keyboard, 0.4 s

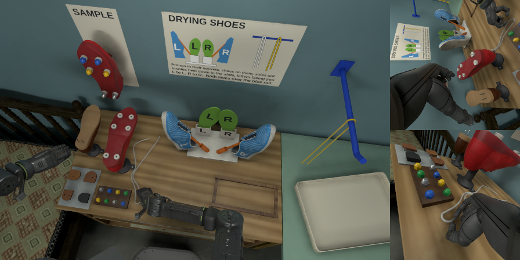R -241 1175 255, -23 97 -13, -49 0 87, 7, tips 15 26 91, 15 54 92, 6 36 62, -8 34 56, -18 33 50. L -508 862 342, -22 77 60, -94 0 -34, 81, tips 12 10 103, 18 -89 104, 3 -90 105, -11 -90 102, -23 -87 86. Base. Camera 1953, 0 88 47, 100 -1 0

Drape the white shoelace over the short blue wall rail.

R> a8 f17 s4 x1
